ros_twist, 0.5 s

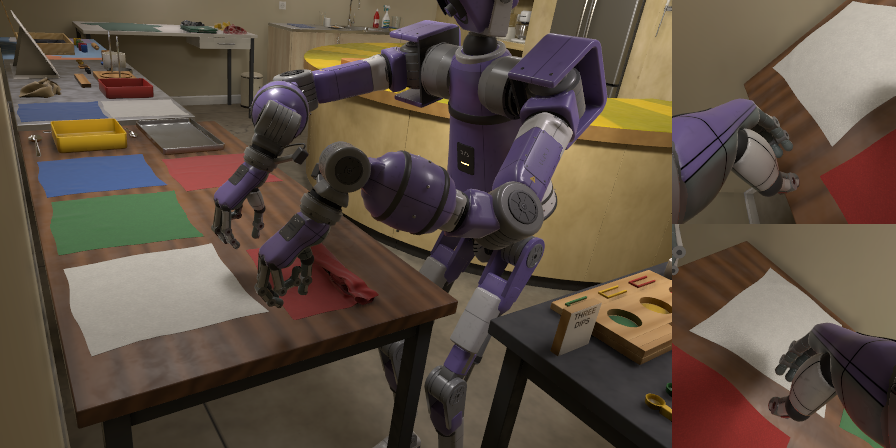R 590 -43 952, -17 0 -99, 98 -4 -17, 29, tips 15 25 124, 24 69 125, 6 69 125, -10 40 66. L 618 169 953, -16 2 -99, -98 12 17, 29, tips 15 -25 125, 24 -69 126, 6 -69 126, -10 -40 66. Base. Camera 1011 788 1409, -55 -72 -41, -81 58 8

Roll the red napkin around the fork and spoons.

right_twist: {linear: {x: -0.018, y: -0.015, z: -0.003}, angular: {x: 0.03, y: -0.09, z: 0.54}}
right_gripper: {position: 0.032}
right_thumb: {thumb_x: 0.000, thumb_y: 0.000, thumb_z: 0.000}
right_index: {index_x: 0.000, index_y: 0.000, index_z: 0.000}
right_middle: {middle_x: 0.000, middle_y: 0.000, middle_z: 0.000}
right_ring: {ring_x: 0.000, ring_y: 0.000, ring_z: 0.000}
left_twist: {linear: {x: -0.017, y: -0.022, z: -0.003}, angular: {x: -0.04, y: -0.07, z: -0.57}}
left_gripper: {position: 0.032}
left_thumb: {thumb_x: 0.000, thumb_y: 0.000, thumb_z: 0.000}
left_index: {index_x: 0.000, index_y: 0.000, index_z: 0.000}
left_middle: {middle_x: 0.000, middle_y: 0.000, middle_z: 0.000}
left_ring: {ring_x: 0.000, ring_y: 0.000, ring_z: 0.000}
cmd_vel: {linear: {x: 0.000, y: 0.000}, angular: {z: 0.000}}
